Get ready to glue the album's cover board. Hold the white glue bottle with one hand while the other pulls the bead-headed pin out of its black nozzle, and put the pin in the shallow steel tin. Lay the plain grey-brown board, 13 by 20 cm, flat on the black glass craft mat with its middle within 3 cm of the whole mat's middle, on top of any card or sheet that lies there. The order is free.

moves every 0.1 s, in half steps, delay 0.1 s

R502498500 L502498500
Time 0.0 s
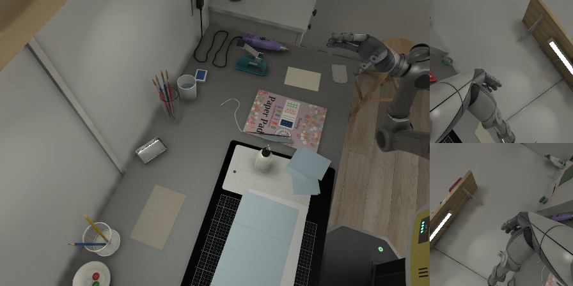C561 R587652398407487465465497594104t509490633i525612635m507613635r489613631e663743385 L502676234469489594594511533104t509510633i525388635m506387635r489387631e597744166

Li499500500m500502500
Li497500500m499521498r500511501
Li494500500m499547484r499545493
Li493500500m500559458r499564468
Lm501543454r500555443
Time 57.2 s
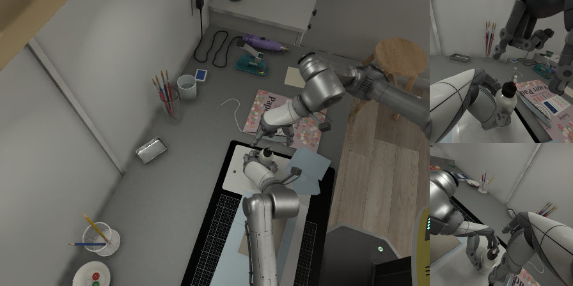C561 R539702356498598482400499505061t510498634i516602637m507547580r490543572e623697410 L538728355536568563587500450042t513481634i525424636m507423635r489429631e538717225

R505496503487516506500t502510500i500496498 Lt499469492
R505496503485518506500t502510500i500495499 Lt499469492
R507496503483520507500t502511500i500493500 Lt499469492
R507496503483520507500t502511500i500490500e521528491 Lt499469492
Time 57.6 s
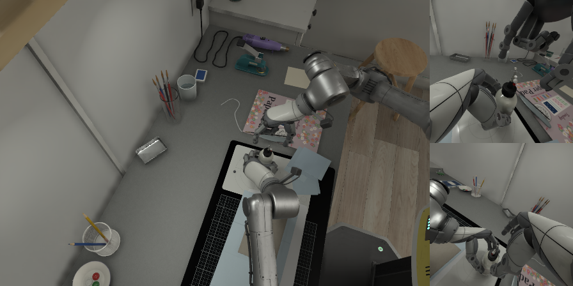C561 R540701356491596472402496518045t512510634i516595635m507547580r490543572e628701410 L538728355536568563587500450042t513481634i525424636m507423635r489429631e538717225

R507496503483518507500t502511500i500489500 Lt499469492
R506496501483518507500t502510500i500489500 Lt499469492
R506496501485518506500t501508500i500489500 Lt499469492
R507498503485520506500t501507500i500489500 Lt499469492
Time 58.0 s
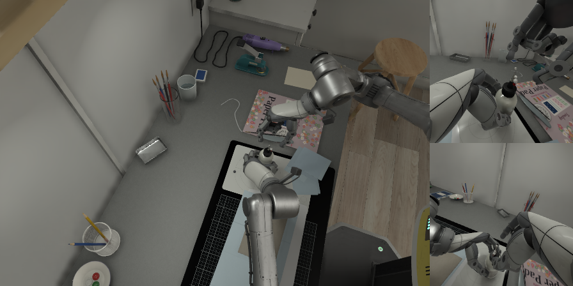C561 R541700357482591462405494532026t514522634i516582635m507547580r490543572e632706409 L538728355536568563587500450042t513481634i525424636m507423635r489429631e538717225

R506498501483520507500t501506500i500489500 Lt499469492m500512497
R506496501483518507500t501507500i500495500 Lt499469492
R506496501483518507500t500502500i500495500 Lt499469492
R506496501485520508500t501502500e517532481 Lt499469492i498515496
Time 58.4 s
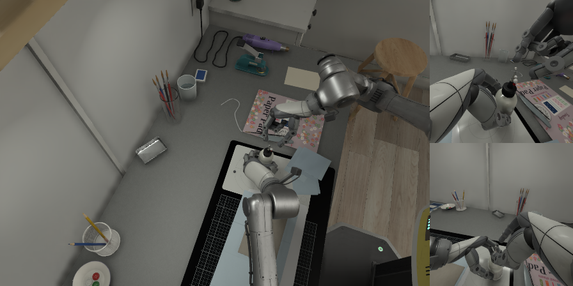C561 R541700358472584454411495545014t515529634i517572635m507547580r490543572e637711407 L538728355536568563587500450042t513481634i525424636m507423635r489429631e538717225

R506498501485520506500t500499500i500499500 Lt499469492
R506500501483518507500t500505499i500495498m500500499r500501498 Lt499469492
R504500499483518507500t500501500i500499500m500499500r500500499 Lt499469492
R504502497485520506500t500499500 Lt499470492
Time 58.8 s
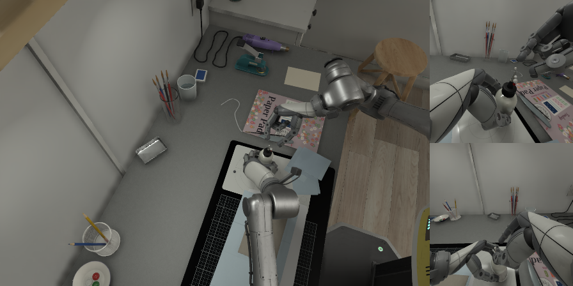C561 R542700358461577449419497558010t515531633i517568634m507547580r489544570e641717403 L538728355536568563587500450042t513481634i525424636m507423635r489429631e538717225

R501502496485518506500t500502500i500497500m500500499 Lt499470492
R497510490489512506500t500498500i500501500m499500500 Lt499470492
R494514487494508503500t500499500i499500500r500500501 Lt499469492m500512496
R492514485t500500501m500500501 Lt499469492
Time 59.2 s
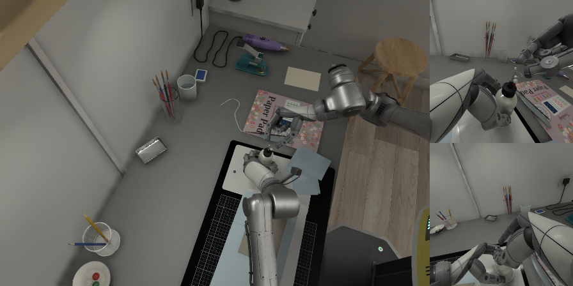C561 R541701357453571447425500566012t515530634i517569635m506547580r490543571e643722398 L538728355536568563587500450042t513481634i525424636m507423635r489429631e538717225

R494510489 Lt499469492
R497504492i500501500 Lt499469492
Rt500501500 Lt499469492
Lt499469492
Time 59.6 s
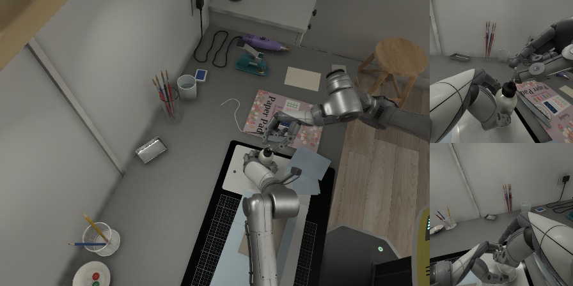C561 R540703355453571447425500566011t515531634i516570635m507547580r490543572e642723398 L538728355536568563587500450042t513481634i525424636m507423635r489429631e538717225

Lt499469492
Lt499469492
Lt499469492
Lt499469492
Lt499469492
Lt499469492
R502500500 Lt499469492
Lt499469492
Lt499469492
R500498498 Lt499469492
